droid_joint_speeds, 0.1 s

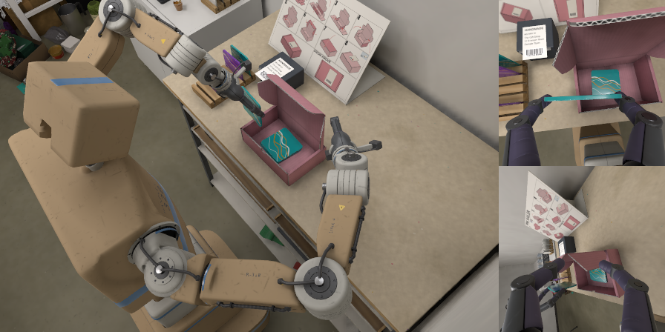R joints 109 53 -99 95 -37 15 -97, 553 -197 1078, 49 65 -58, -22 -55 -81, 53, tips 0 -35 146, 0 35 146. L joints 125 6 -107 98 -71 3 -93, 477 84 1033, 47 -3 -88, -8 -100 -1, 96, tips 0 58 146, 0 -55 147. Torso joints 471. Base. Camera 60 -624 1968, 25 48 -84, 79 -60 -11

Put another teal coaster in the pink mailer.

[0.00, -0.01, 0.00, 0.00, 0.00, 0.00, 0.00, 0.57, 0.000, 0.000, 0.000, 0.000, 0.000, 0.000, -0.19, -0.67, 0.00, -0.48, 0.02, -0.07, 0.21, 0.35, 0.000, 0.000, 0.000, 0.000, 0.000, 0.000, 0.000, 0.000, 0.000, 0.00]
